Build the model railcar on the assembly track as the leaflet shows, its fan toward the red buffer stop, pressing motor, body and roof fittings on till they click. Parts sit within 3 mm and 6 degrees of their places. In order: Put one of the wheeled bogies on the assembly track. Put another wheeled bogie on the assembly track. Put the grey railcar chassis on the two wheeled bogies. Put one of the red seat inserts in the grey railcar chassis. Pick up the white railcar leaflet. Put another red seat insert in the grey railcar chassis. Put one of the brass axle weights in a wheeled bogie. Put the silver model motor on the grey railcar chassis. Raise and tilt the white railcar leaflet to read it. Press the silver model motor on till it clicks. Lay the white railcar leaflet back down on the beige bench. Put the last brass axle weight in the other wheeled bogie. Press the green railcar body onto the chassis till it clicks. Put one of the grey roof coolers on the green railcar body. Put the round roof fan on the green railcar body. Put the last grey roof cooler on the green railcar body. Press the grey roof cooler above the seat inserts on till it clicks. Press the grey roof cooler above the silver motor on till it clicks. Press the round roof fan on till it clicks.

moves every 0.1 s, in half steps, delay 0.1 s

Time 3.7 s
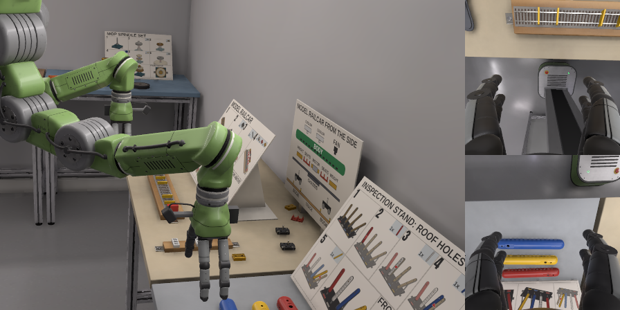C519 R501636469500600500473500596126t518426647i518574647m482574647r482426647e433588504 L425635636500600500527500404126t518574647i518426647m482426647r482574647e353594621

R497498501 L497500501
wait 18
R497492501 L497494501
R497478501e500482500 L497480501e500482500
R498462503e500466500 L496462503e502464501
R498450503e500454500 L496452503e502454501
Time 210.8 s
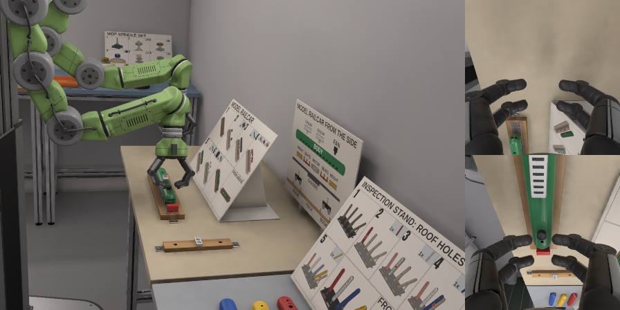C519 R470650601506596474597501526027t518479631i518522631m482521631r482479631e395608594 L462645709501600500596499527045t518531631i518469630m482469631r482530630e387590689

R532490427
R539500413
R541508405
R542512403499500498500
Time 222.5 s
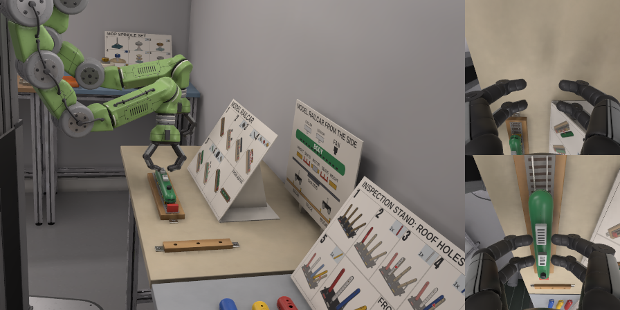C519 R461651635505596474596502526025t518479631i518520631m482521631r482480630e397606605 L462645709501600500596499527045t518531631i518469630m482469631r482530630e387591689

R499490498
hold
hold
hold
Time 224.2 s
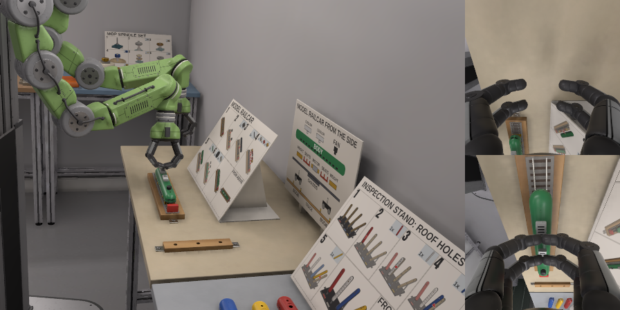C519 R461650635506596474596501526000t518493632i518506632m482506632r482493632e397606605 L462645709501600500596499527045t518531631i518469630m482469631r482530630e387591689

R497508497t500503498m500494497
R497512497
R499512498
R498512500
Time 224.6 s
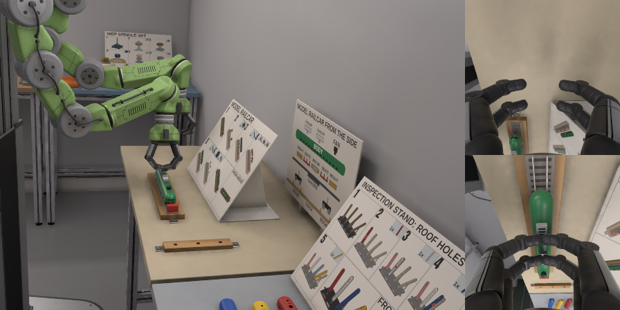C519 R461652635507596475596500526000t518493631i518505631m482506631r482494632e396606604 L462645709501600500596499527045t518531631i518469630m482469631r482530630e387590689

R497516497t500505497i500491495m500491494r500509494
R497520497500500500500t500508496i500487493m500487491r500514491
R497522497t500508496i500487493m500486491r500514491
R497524497
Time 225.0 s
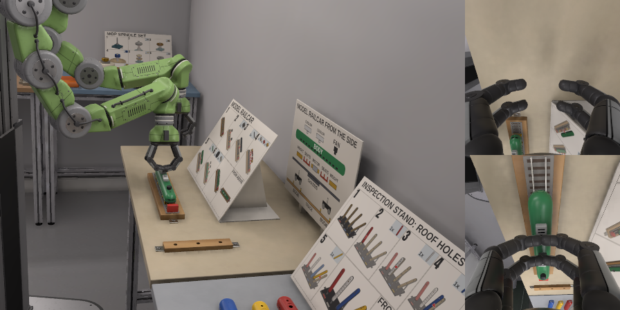C519 R461653635508597476596499527000t518493629i518505629m482505631r482494631e396607604 L462645708501600500596499527045t518531631i518469630m482469631r482530630e388590689

hold
R497518497
R497510497
R496500499
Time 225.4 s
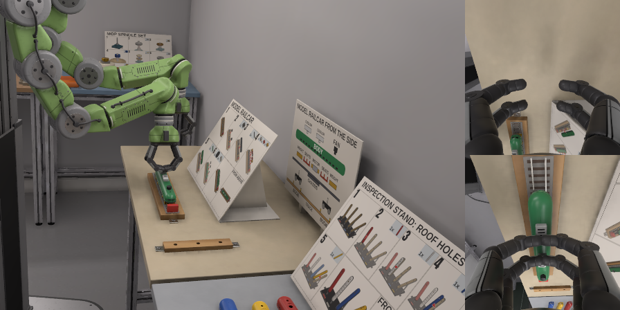C519 R461653635507597477596499526000t518493629i518505629m482505631r482495631e396607604 L462645708501600500596499527045t518531631i518469630m482469631r482530630e387591689

R496490499
R496482499
R497476497t500508495i500487492
R497480497
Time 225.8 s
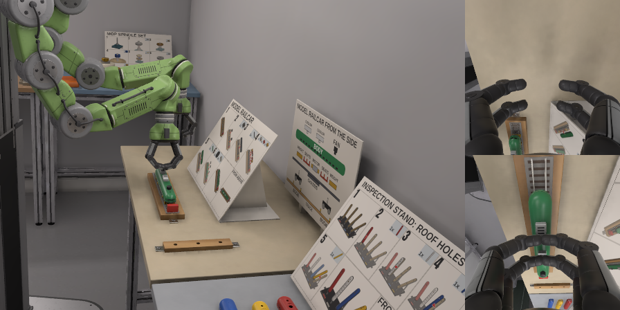C519 R461650635507597475596500527000t518494630i518505631m482505631r482495631e396606605 L462645709501600500596499527045t518531631i518469630m482469631r482530630e387591689

R496490499
hold
hold
hold
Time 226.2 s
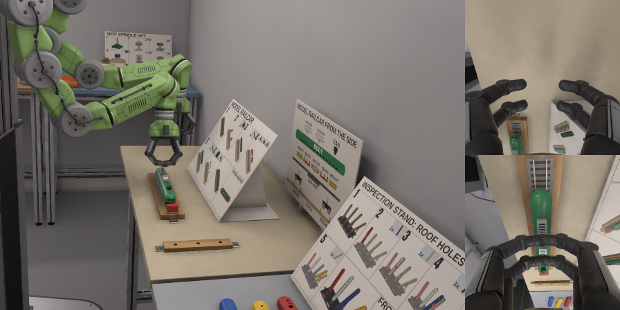C519 R461648635507596475596500526000t518494630i518505631m482505631r482495631e396606605 L462645709501600500596499527045t518531631i518469630m482469631r482530630e387590689

R499498498t500504498i500493496m500493496r500508496
Rt500501499i500497498m500497498r500504498
Rr500503498
Ri500497498m500497498r500503497
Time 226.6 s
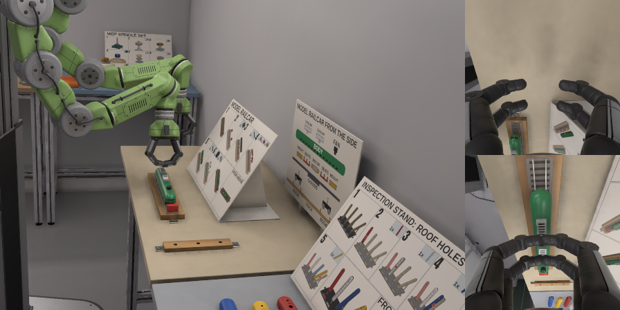C519 R461648635507597475596500526000t518493631i518505631m482506631r482494631e396606605 L462645709501600500596499527045t518531631i518469630m482469631r482530630e387590689

R500498490i500497498
R505498472t500501498
R509498453t500501499i500498498r500503498
R513500435m500497498
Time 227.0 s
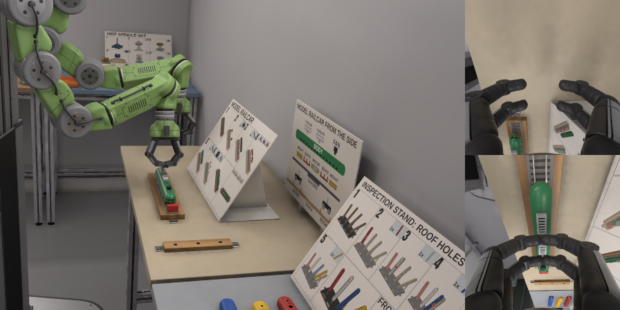C519 R462648630507597475596500526000t518492630i518505630m482506631r482494631e396606603 L462645709501600500596499527045t518531631i518469630m482469631r482530630e387591689

R515504436
R512510449m500498498r500503498
R507514471500500500500
R501514488
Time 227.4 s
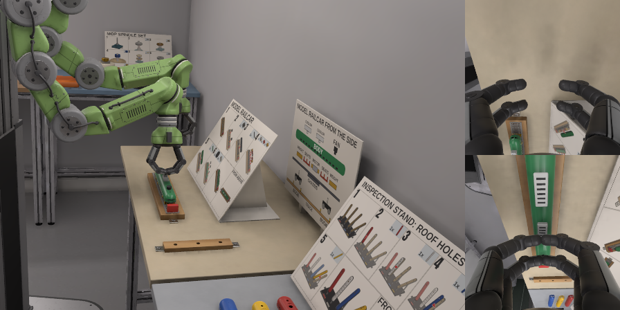C519 R465650619507597475596500526000t518492630i518505630m482506630r482494631e395608599 L462645709501600500596499527045t518531631i518469630m482469631r482530630e387590689

R499512498
R498512500
R496512499r500502498
R496514499t500503499i500495498m500495497r500505497
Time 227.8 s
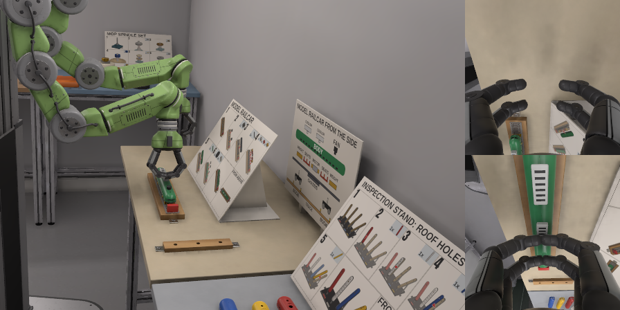C519 R465652619507597475596500527000t518493629i518505629m482506630r482494630e394608598 L462645709501600500596499527045t518531631i518469630m482469631r482530630e387590689

R496518499t500506497i500491495m500490494r500510494
R496522499t500508496i500488493m500487492r500513492
R496522499i500488494m500487493
Rt500507498
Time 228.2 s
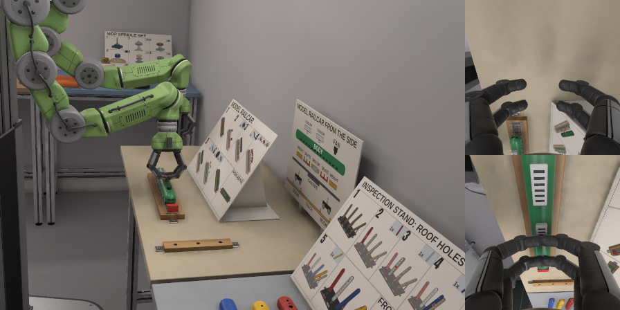C519 R465653619508597476596499527000t518494627i518504627m482505629r482495630e394608598 L462645708501600500596499527045t518531631i518469630m482469631r482530630e388590689

R494516499r500513493
R494508499i500488496
R494498499
R494488499t500508498m500487493r500514492
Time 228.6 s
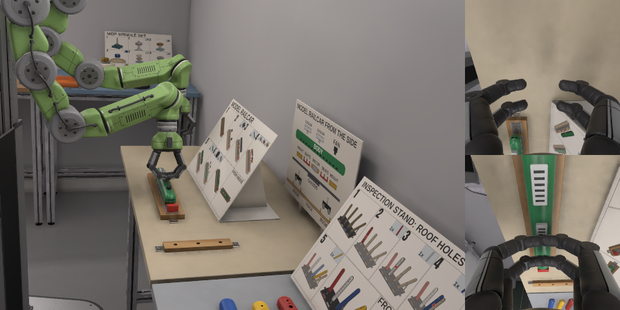C519 R465652619507597476596500526000t518494629i518504629m482505630r482495630e394608598 L462645709501600500596499527045t518531631i518469630m482469631r482530630e388591689

R496480499i500488494
R496474499
R497480497t500508495
Ri500487492
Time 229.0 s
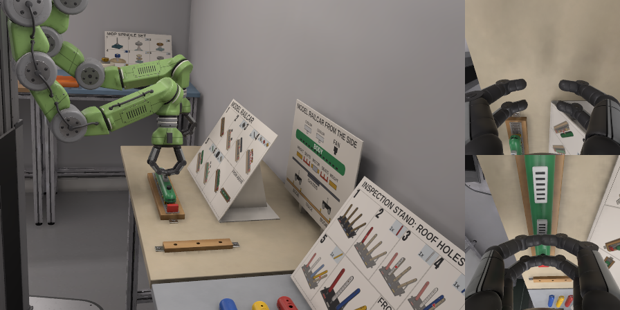C519 R465648619507597475596500527000t518494630i518504630m482505630r482495631e395607599 L462645709501600500596499527045t518531631i518469630m482469631r482530630e387591689

hold
hold
hold
Rt500504497i500493496m500492496r500508495
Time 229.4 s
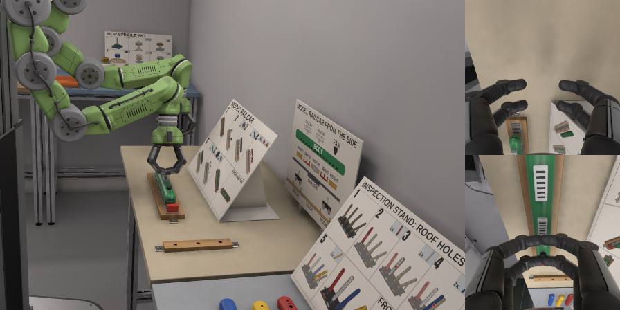C519 R465648619507597475596500526000t518494630i518504630m482505630r482495631e395607599 L462645709501600500596499527045t518531631i518469630m482469631r482530630e387590689

Rt500501499i500497498m500497498r500503498
R496498499t500500499i500498498
Ri500498498m500497498
R500498492m500497498r500503498
R505498481
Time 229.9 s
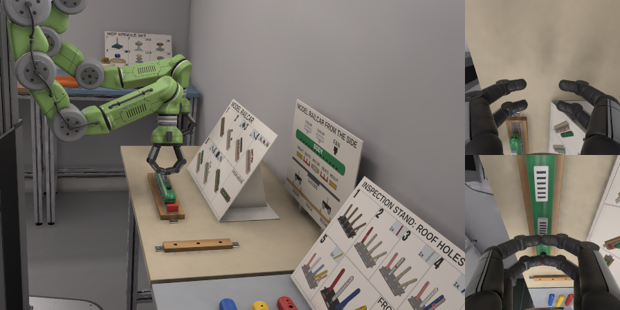C519 R465648619507597475596500527000t518492630i518505630m482506631r482494631e395607599 L462645709501600500596499527045t518531631i518469630m482469631r482530630e387590689

R508498467m500497498
R509498453
R511498447
R514500444
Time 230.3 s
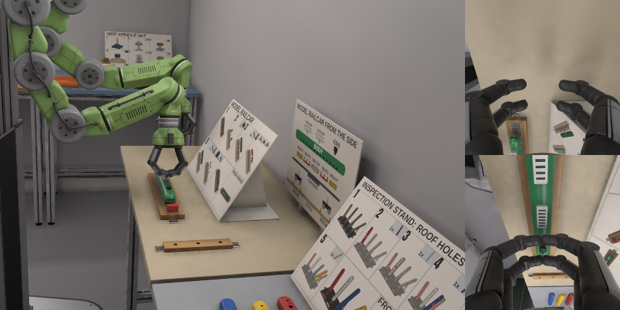C519 R467648612507597475596500526000t518492630i518505630m482506631r482494631e394608596 L462645709501600500596499527045t518531631i518469630m482469631r482530630e387591689

R512504451m500498498r500502498
R508510467
R504512482t500501499
R499512494
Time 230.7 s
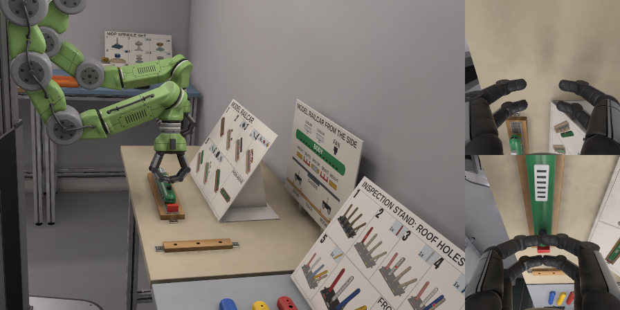C519 R469650603507597475596500527000t518492630i518505630m482506630r482494630e394608594 L462645709501600500596499527045t518531631i518469630m482469631r482530630e387591689

R499512498
R498512500i500498499
R498512500
R496514499t500503499i500496498m500495498r500505498
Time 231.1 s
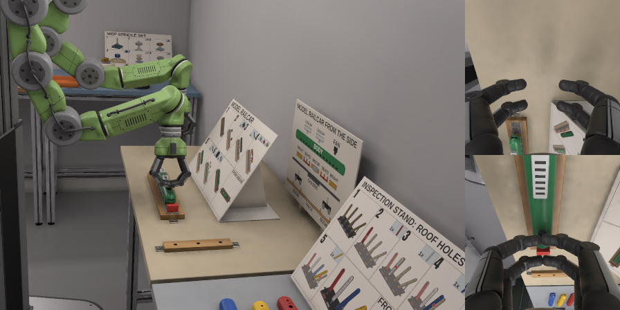C519 R469652603507597475596500526000t518492630i518505630m482506630r482494630e394609594 L462645709501600500596499527045t518531631i518469630m482469631r482530630e387590689

R497518497t500506497i500491495m500490494r500510494
R497522497t500508496i500488493m500487492r500513492
R497522497t500508497i500488494
R495520497498500501500i500489496m500488493
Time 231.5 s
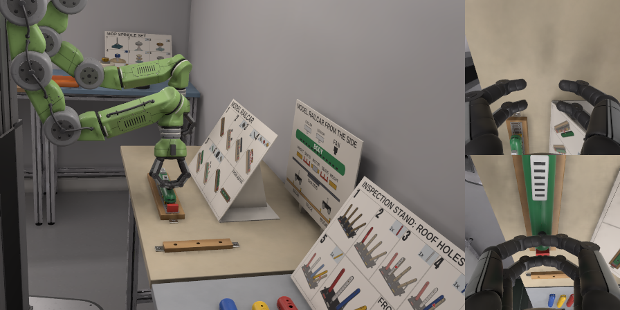C519 R469653603508597476596499527000t518493627i518504627m482505629r482494630e394609594 L462645709501600500596499527045t518531631i518469630m482469631r482530630e388590689

R495512495r500513493
R495504495m500487493
R495496495
R497486495t500508498i500488495r500514492
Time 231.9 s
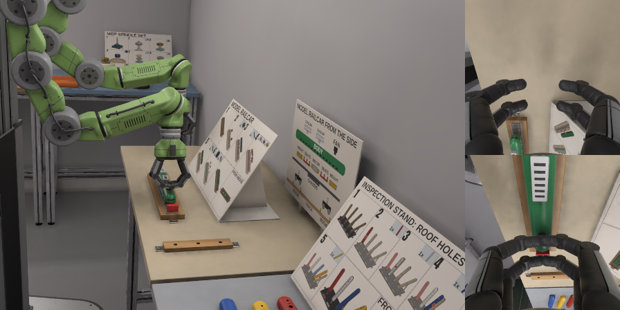C519 R469653603507597476596500527000t518494628i518504628m482505630r482495630e394609594 L462645709501600500596499527045t518531631i518469630m482469631r482530630e387591689

R497478495
R496474499t500508496
R496480499
R498490500
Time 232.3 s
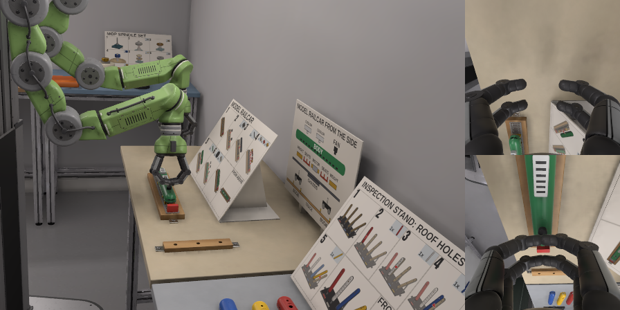C519 R469649603507597475596500527000t518494630i518504630m482505630r482495631e394608594 L462645709501600500596499527045t518531631i518469630m482469631r482530630e387591689

hold
hold
hold
Rt500504497i500493496m500492496r500508495
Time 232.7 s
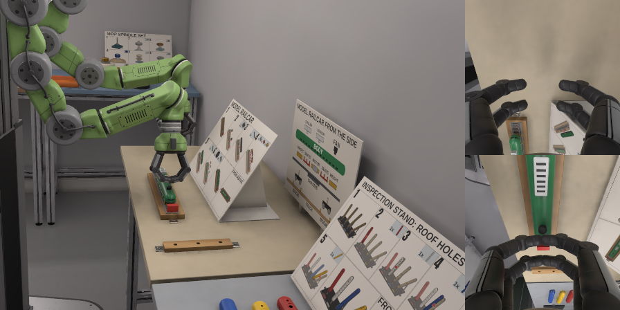C519 R469648603507597475596500527000t518494630i518504630m482505630r482495631e394608594 L462645709501600500596499527045t518531631i518469630m482469631r482530630e387591689

Rt500501499i500497499m500497499r500503498
Rt500500499i500498499m500497498
Rr500503498
R498498491t500499499i500501498m500500498r500501498
R497498477t500490501i500512500m500511500r500490500
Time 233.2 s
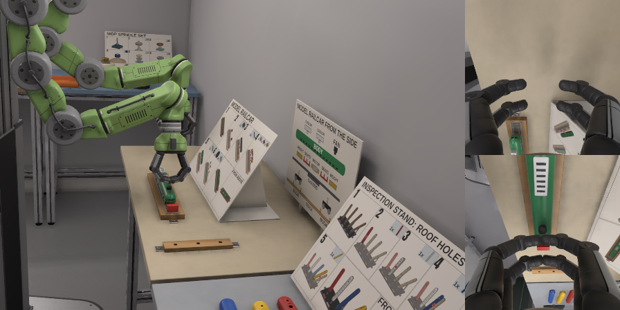C519 R469648602507597475596500527000t518492630i518505631m482506631r482494631e394608594 L462645709501600500596499527045t518531631i518469630m482469631r482530630e387590689

R496496456t500480501i500523501m500522501r500478500
R495494435t500478502i500524501m500524501r500476500
R495492417t500486501m500516500
R494492404
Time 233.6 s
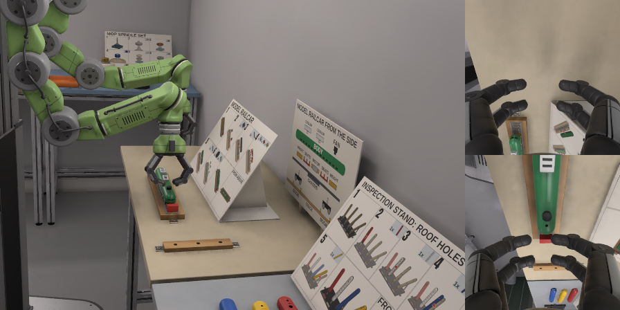C519 R469647592507597475596500527040t518471632i518527631m482527631r482473631e392609590 L462645709501600500596499527045t518531631i518469630m482469631r482530630e387590689

R494492398t500499500r500498500
R494492396t500501499
R494492396t500501498
R496492396t500501499i500499500m500499500r500501500
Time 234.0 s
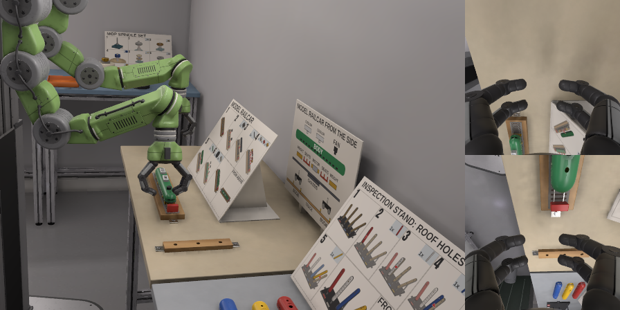C519 R468646571507597476596500527047t518468632i518532631m482532631r482469631e390609586 L462645709501600500596499527045t518531631i518469630m482469631r482530630e387591689

R496492398
R496490398
R494492406
R495494419
